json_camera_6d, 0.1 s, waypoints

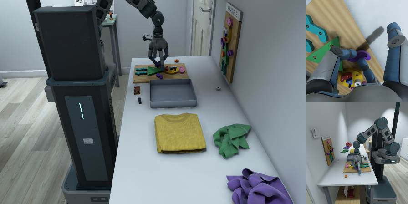R 34 -242 1500, 3 84 54, 97 -15 18, 10, tips 0 -14 157, 98 0 156, 0 15 157, -98 0 156. Base. Camera 644, -3 -84 -54
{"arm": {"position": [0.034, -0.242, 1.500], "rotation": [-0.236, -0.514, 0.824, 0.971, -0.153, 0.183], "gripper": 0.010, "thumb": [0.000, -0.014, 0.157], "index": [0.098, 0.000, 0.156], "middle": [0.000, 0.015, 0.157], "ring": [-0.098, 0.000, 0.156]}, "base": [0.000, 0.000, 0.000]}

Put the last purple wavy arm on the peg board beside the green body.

{"arm": {"position": [0.035, -0.237, 1.503], "rotation": [-0.226, -0.516, 0.826, 0.974, -0.147, 0.174], "gripper": 0.000, "thumb": [0.000, -0.005, 0.153], "index": [0.098, 0.000, 0.156], "middle": [0.000, 0.001, 0.149], "ring": [-0.098, 0.000, 0.156]}, "base": [0.000, 0.000, -0.001]}
